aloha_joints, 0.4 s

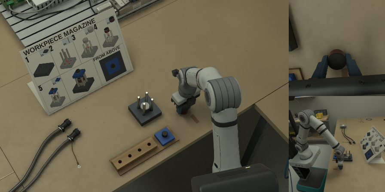R joints 13 28 113 1 39 -21, 534 -105 20, 0 1 -100, 14 -99 -1, 39. Torso joints 384. Camera -321 535 1702, 49 -26 -84, -44 -90 2
[0.222, 0.496, 1.967, 0.012, 0.680, -0.372, 0.35, 0.384]

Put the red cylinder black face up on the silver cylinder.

[0.214, 0.413, 1.934, 0.010, 0.795, -0.363, 0.00, 0.384]
